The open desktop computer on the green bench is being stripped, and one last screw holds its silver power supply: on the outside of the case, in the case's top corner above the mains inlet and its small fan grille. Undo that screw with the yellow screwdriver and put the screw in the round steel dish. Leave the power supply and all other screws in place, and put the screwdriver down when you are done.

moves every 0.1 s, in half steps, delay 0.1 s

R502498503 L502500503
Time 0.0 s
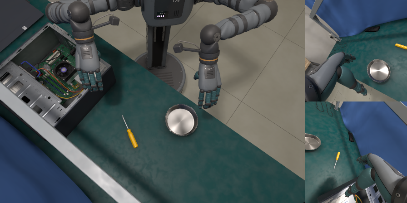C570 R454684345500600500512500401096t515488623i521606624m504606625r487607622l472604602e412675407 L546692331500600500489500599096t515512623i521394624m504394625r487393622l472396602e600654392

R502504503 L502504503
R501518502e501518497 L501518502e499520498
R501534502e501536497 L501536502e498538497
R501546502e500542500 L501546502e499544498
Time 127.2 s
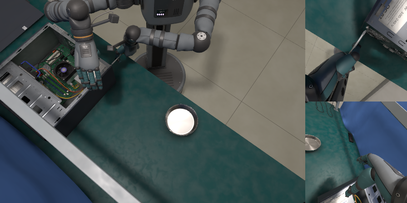C570 R454681345500600500512500401096t515488623i521606624m504606625r487607622l472604602e412672406 L466730409452551571470414542000t566410555i520458563m504454567r493467564l486470560e549681379

L500500500
hold
L499498498
L498498497
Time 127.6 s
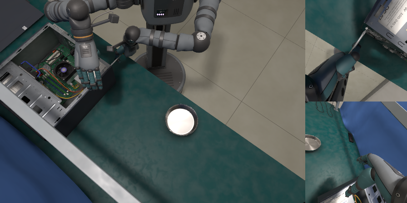C570 R454681345500600500512500401096t515488623i521606624m504606625r487607622l472604602e412672406 L466730409452551571470414542000t566411555i520458563m504454567r493467564l486470560e548681379

L498500497
L497498499503500505500
L496488500519500526500
L492476502534502547500
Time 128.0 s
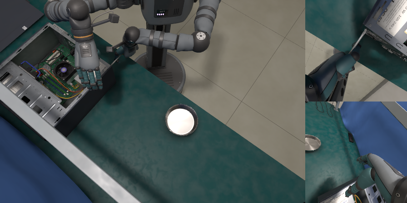C570 R454681345500600500512500401096t515488623i521606624m504606625r487607622l472604602e412672406 L465729408451550571471413541000t566411555i520458563m504454567r493467564l486470560e548681379

L495468503547502560500
L498462501554502568500e568600522
L503462498553502571500e550592532
L509464495552500569500e529600548
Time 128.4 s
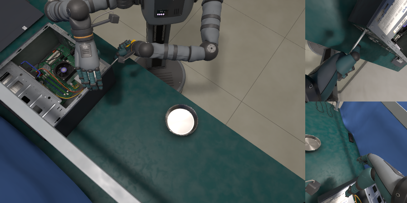C570 R454681345500600500512500401096t515488623i521606624m504606625r487607622l472604602e412672406 L464721409440501580512401510000t566410555i520458563m504454567r493467564l486470560e563700381

L512468493548500562500
L514474492542500556500
L514480492538500550500
L515482491535500545500e478542540
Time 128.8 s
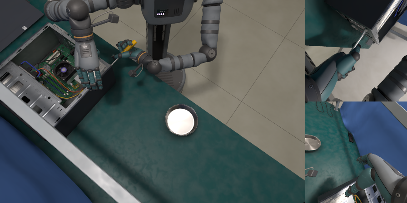C570 R454681345500600500512500401096t515488623i521606624m504606625r487607622l472604602e412672406 L466712407453447570556420477000t566410555i520458563m504454567r493467564l486470560e566721393

L516484492531502539500e479522523
L515488493528502537500e476516517
L514492496524500532500e476512515
L512492497519500526500e480508513
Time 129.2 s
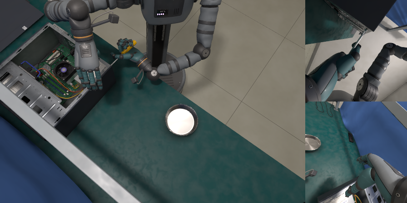C570 R454681345500600500512500401096t515488623i521606624m504606625r487607622l472604602e412672406 L470708404474420554576449460000t566410555i520458563m504454567r493467564l486470560e562728399

L511494503511500514500e490502506
L510498508e502498499
L507500512495500496500e512490485
L499504514485500483500e523480472
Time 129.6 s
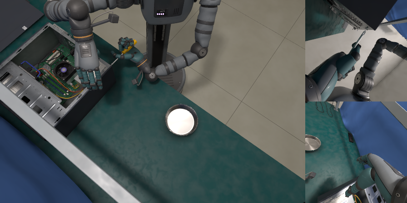C570 R454681345500600500512500401096t515488623i521606624m504606625r487607622l472604602e412672406 L472707404484412545582463456000t566411555i520458563m504454567r493467564l486470560e561729401

L490510518469502461500e535454450
L482518520452502438500e542416427
L481526519443502427500e530380416
L483534518438500423500e504372427
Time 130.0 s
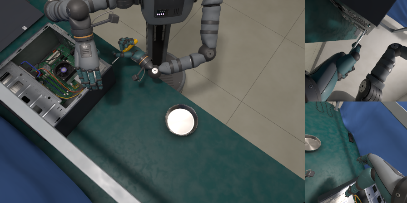C570 R454681345500600500512500401096t515488623i521606624m504606625r487607622l472604602e412672406 L469710408462433564566432467000t566411555i520458563m504454567r493467564l486470560e568718391

L490538514437500421500e479380447
L494536509440500422500e455388465
L499536503443498427500e435408482
L502534499447498434500e427432496
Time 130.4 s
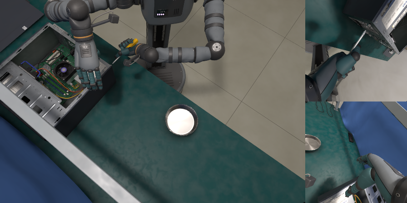C570 R454681345500600500512500401096t515488623i521606624m504606625r487607622l472604602e412672406 L466721411441498581514401507000t566410555i520458563m504454567r493467564l486470560e565692378

L504528495456498445500e426456506
L507520496467498457500e438472510
L506510499482500478500e466488507
L503502501494500494500e488504503
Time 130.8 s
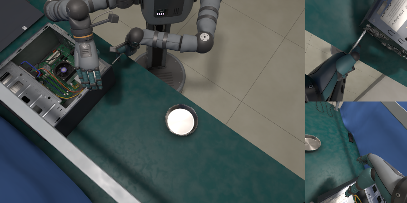C570 R454681345500600500512500401096t515488623i521606624m504606625r487607622l472604602e412672406 L466729410451548572473412540000t566411555i520458563m504454567r493467564l486470560e550680378

Le498510501
L501498502
hold
hold
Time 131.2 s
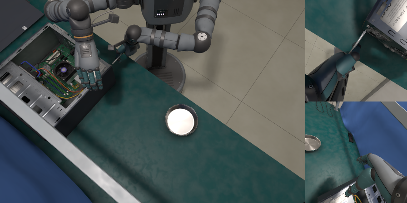C570 R454681345500600500512500401096t515488623i521606624m504606625r487607622l472604602e412672406 L467730410452551571471414542000t566410555i520458563m504454567r493467564l486470560e549681379

L500500500
L499500498
L498500497
hold
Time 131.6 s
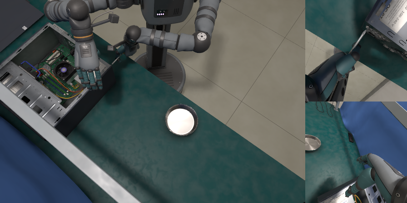C570 R454681345500600500512500401096t515488623i521606624m504606625r487607622l472604602e412672406 L466730409452551571471414542000t566411555i520458563m504454567r493467564l486470560e549681379

L499498498
L499498498
L498498497
L496496498504500502500
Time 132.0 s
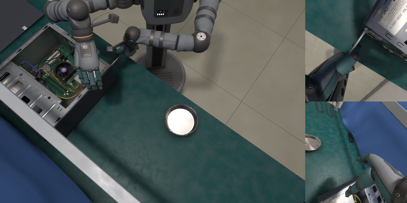C570 R454681345500600500512500401096t515488623i521606624m504606625r487607622l472604602e412672406 L466730408452551571471414542000t566411555i520458563m504454567r493467564l486470560e548681379

L494488501519500523500
L492476502535500549500
L497468502546502563500
L498464501552502569500e565598521
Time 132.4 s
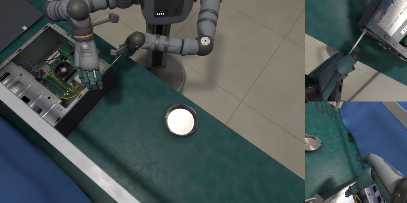C570 R454681345500600500512500401096t515488623i521606624m504606625r487607622l472604602e412672406 L464726409444531577487405529000t566410555i520458563m504454567r493467564l486470560e555689378

L503462498554502568500e549588531
L509464495553500566500e529600548
L512468493548500562500e509602560
L514474492543500558500
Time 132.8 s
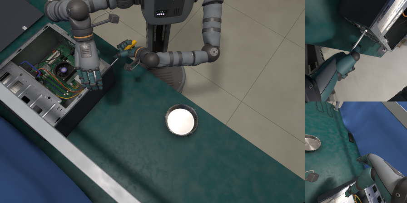C570 R454681345500600500512500401096t515488623i521606624m504606625r487607622l472604602e412672406 L465716409444470577536407491000t566410555i520458563m504454567r493467564l486470560e567711385

L514480492539500551500
L514482492535500545500e478542540
L516484492531502539500e479520523
L516488492528502537500e476514517
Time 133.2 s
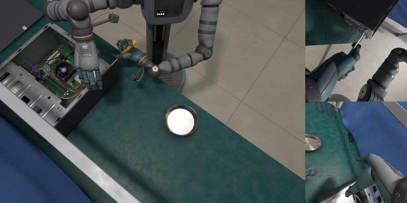C570 R454681345500600500512500401096t515488623i521606624m504606625r487607622l472604602e412672406 L468710406463431562568434467000t566410555i520458563m504454567r493467564l486470560e564726397

L514492496524500532500e476512515
L512492497519500526500e479508511
L511494503512500516500e489504505
L510498508e501498497
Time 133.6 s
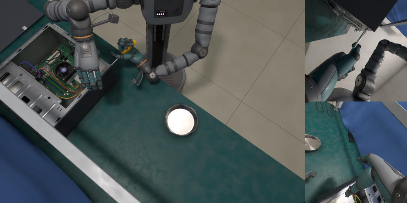C570 R454681345500600500512500401096t515488623i521606624m504606625r487607622l472604602e412672406 L472707403483414548581460457000t566411555i520458563m504454567r493467564l486470560e560729401

L506500510495500496500e512488485
L501504513485500483500
L490510518469502461500
L482518520452502438500
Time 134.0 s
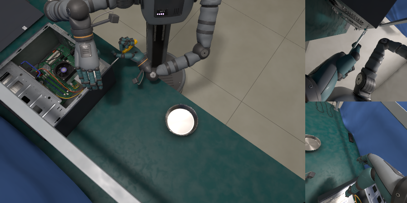C570 R454681345500600500512500401096t515488623i521606624m504606625r487607622l472604602e412672406 L472707405480416550579456458000t566410555i520458563m504454567r493467564l486470560e563727398

L482526520442502425500
L483532518437500421500e507366423
L487536513438500423500e480370444
L494536509443500427500e455384465
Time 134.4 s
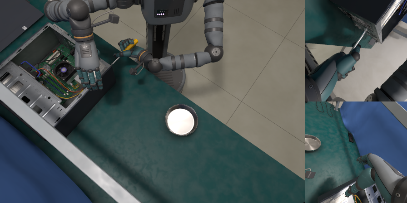C570 R454681345500600500512500401096t515488623i521606624m504606625r487607622l472604602e412672406 L467715410447463576542410486000t566410555i520458563m504454567r493467564l486470560e570704382

L499536503444500429500e442404482
L504534500446498432500e427428496
L505528497455498443500e430456505
L505520497467498457500e438476510
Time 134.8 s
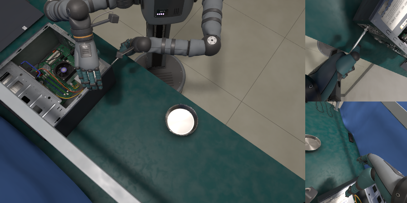C570 R454681345500600500512500401096t515488623i521606624m504606625r487607622l472604602e412672406 L466726411445528578489404527000t566410555i520458563m504454567r493467564l486470560e557682377

L503510498481498477500e465494508
L502502499493500493500e486508504
hold
hold
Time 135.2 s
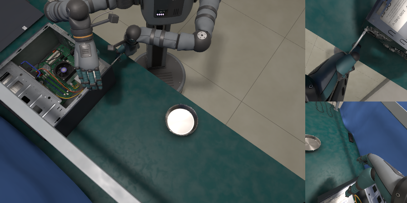C570 R454681345500600500512500401096t515488623i521606624m504606625r487607622l472604602e412672406 L467730410452551571470414542000t566410555i520458563m504454567r493467564l486470560e549680379

hold
L524500497
L548500487501498502500
L563496468507492503500
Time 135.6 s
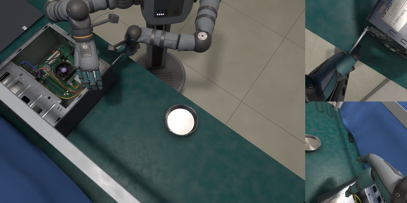C570 R454681345500600500512500401096t515488623i521606624m504606625r487607622l472604602e412672406 L468730409452551571470414542000t566411555i520458563m504454567r493467564l486470560e551680378

L564492451512484509500
L557490439520476513500
L549488435524472516500
L545486432524470516500
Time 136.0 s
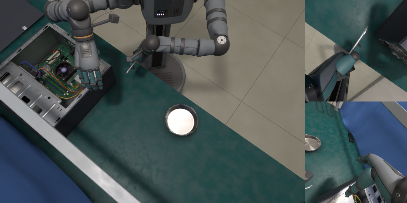C570 R454681345500600500512500401096t515488623i521606624m504606625r487607622l472604602e412672406 L481728399441541569472409530000t566410555i520458563m504454567r493467564l486470560e570684377

L544486431525468518500
L544488431527468516500
L545486432527468516500
L543486433525468518500
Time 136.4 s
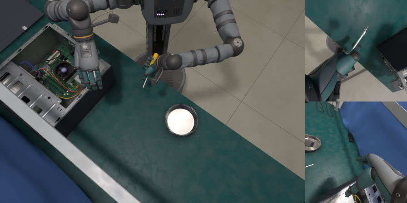C570 R454681345500600500512500401096t515488623i521606624m504606625r487607622l472604602e412672406 L490724382421519558480402505000t566410555i520458563m504454567r493467564l486470560e586691381

L543486433525468518500
L542486434525468518500
L542486434525468518500
L542486434525468518500
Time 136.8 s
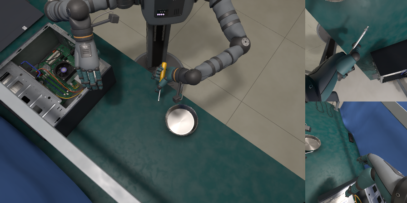C570 R454681345500600500512500401096t515488623i521606624m504606625r487607622l472604602e412672406 L499720366408498538495402482000t566410555i520458563m504454567r493467564l486470560e595697386

L542486434527468516500
L540486435527468516500
L540484435525466518500
L540484435525466518500
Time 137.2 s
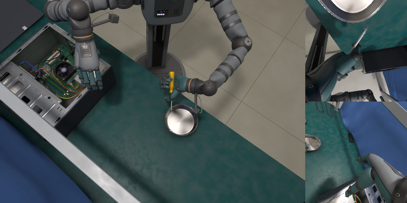C570 R454681345500600500512500401096t515488623i521606624m504606625r487607622l472604602e412672406 L508717349403480512515408463000t566410555i520458563m504454567r493467564l486470560e598701390

L540484435525468518500
L540484435525468518500
L537486437524468516500
L532500445521472515500
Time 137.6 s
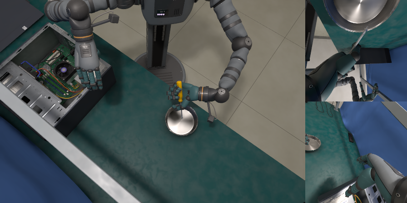C570 R454681345500600500512500401096t515488623i521606624m504606625r487607622l472604602e412672407 L517713333407467482537420453000t566411555i520458563m504454567r493467564l486470560e599703391

L526518458517478513500
L516532476510488505500
L506540494504496502500
L501540502
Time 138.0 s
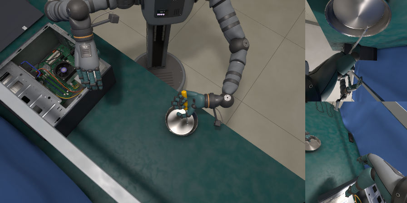C570 R454681345500600500512500401096t515488623i521606624m504606625r487607622l472604602e412672407 L523716322415463463551430450000t566410555i520458563m504454567r493467564l486470560e597706392

L502538503
L502530503
L499522503
L499516503
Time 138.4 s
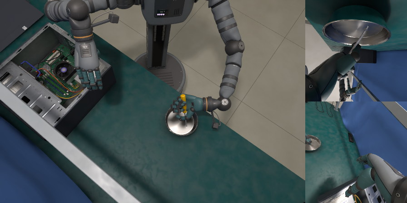C570 R454681345500600500512500401096t515488623i521606624m504606625r487607622l472604602e412672407 L523725322415463463552431450000t566410555i520458563m504454567r493467564l486470560e594710392

L500512504
L502512503502498499500
hold
L502510508503500501500
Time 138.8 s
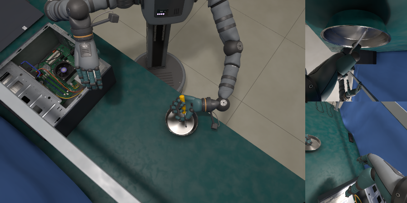C570 R454681345500600500512500401096t515488623i521606624m504606625r487607622l472604602e412672407 L523726322415463463552430451000t567411555i520458563m504454567r493467564l486470560e593710391

L501510513
L501508516
L499504517
L497500518
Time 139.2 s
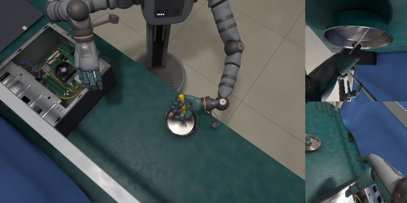C570 R454681345500600500512500401096t515488623i521606624m504606625r487607622l472604602e412672406 L522727323414464463551429451000t567411555i520458563m504454566r493467564l486470560e594711393

L496492517
L498482513
L499474510
L500468507
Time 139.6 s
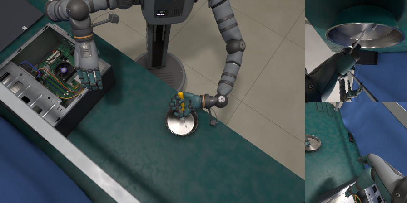C570 R454681345500600500512500401096t515488623i521606624m504606625r487607622l472604602e412672407 L521726326415463462552430450000t566411555i520458563m504454566r493467564l486470560e597712395

L502468503
L502478503
Le500492496
hold
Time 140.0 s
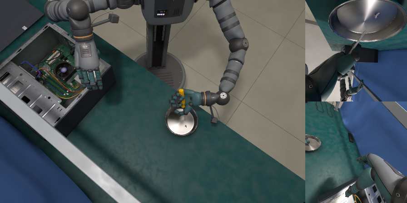C570 R454681345500600500512500401096t515488623i521606624m504606625r487607622l472604602e412672407 L521720327415463462552431450000t566410555i520458563m504454567r493467564l486470560e599710395

L501500502
L499496503
L494478506
L488462507496502500500
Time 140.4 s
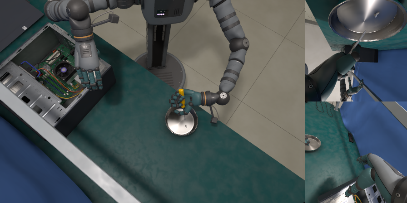C570 R454681345500600500512500401096t515488623i521606624m504606625r487607622l472604602e412672407 L521720327415463462552431450000t566410555i520458563m504454566r493467564l486470560e599709395

L476468510480504498500
L464486510465508496500
L460506511455510495500
L460520508450512495500
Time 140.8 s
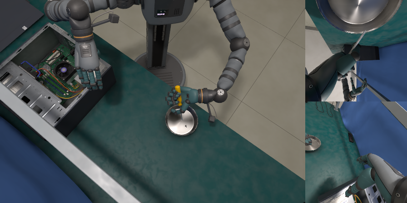C570 R454681345500600500512500401096t515488623i521606624m504606625r487607622l472604602e412672407 L515714328413460471549423459000t566410555i520458563m504454566r493467564l486470560e599708393

L461524510449512494500
L461526510449512494500
L463530509452510494500
L468534508459508495500
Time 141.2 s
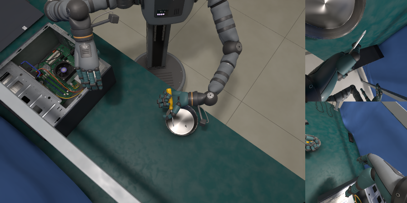C570 R454681345500600500512500401096t515488623i521606624m504606625r487607622l472604602e412672407 L506719331410457496543411488000t566410555i520458563m504454566r493467564l486470560e591711391

L483536506475504497500
L498534504
L502520503
hold
